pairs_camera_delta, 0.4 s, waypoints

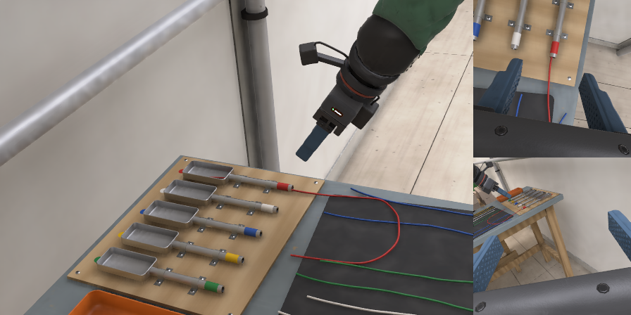R 536 -467 1425, -85 41 -35, -50 -37 79, 110. L 119 -26 1026, -42 61 67, 44 -51 74, 60. Camera 1461, -11 -85 -52

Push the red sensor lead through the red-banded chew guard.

R: position x=+0 y=+0 z=+0 | L: position x=+10 y=-21 z=-25 rotation rx=-0.2 ry=+0.1 rz=-0.1
